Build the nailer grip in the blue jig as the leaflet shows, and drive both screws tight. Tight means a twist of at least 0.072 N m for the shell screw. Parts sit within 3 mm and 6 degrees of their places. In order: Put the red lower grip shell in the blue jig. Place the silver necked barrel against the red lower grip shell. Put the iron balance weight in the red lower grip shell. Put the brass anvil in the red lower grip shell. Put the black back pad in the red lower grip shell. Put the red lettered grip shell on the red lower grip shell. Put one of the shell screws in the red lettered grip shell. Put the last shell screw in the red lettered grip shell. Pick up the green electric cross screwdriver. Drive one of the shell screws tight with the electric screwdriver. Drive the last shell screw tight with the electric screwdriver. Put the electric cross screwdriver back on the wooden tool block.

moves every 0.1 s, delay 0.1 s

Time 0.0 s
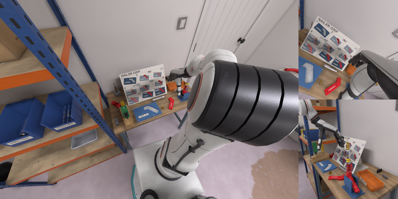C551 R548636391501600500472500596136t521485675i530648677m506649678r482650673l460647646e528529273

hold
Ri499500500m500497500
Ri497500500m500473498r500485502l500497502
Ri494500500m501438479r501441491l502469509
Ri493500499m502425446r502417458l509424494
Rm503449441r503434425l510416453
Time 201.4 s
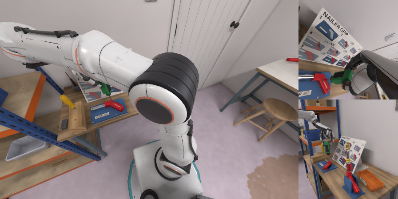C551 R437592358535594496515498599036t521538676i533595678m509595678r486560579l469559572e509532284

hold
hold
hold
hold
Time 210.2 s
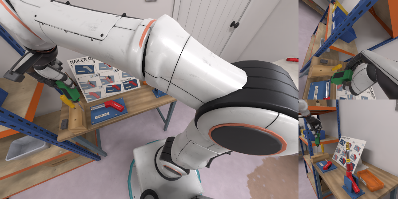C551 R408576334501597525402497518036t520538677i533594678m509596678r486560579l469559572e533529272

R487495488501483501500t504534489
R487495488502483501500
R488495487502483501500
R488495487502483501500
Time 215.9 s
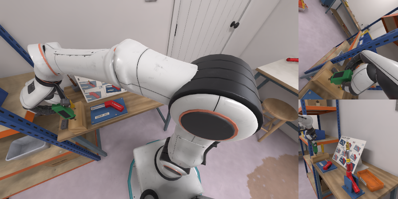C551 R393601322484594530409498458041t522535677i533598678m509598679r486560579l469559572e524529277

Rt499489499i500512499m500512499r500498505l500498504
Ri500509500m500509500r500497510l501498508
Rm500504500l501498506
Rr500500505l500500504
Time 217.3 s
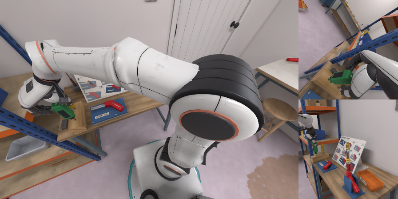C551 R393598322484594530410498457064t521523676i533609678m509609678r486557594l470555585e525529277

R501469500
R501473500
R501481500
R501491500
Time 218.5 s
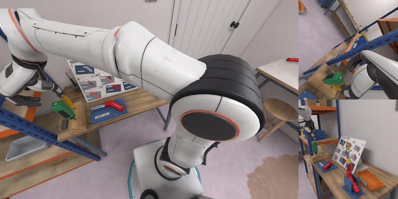C551 R393584322484594530410498457064t521523676i533609678m509609678r486557594l470555585e525529276

hold
hold
hold
hold
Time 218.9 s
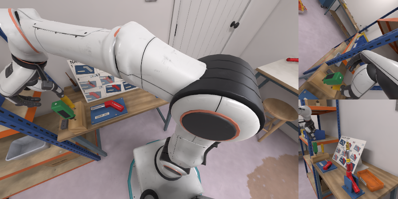C551 R393584322484594530410498457064t521523676i533609678m509609678r486557594l470555585e525529276

done
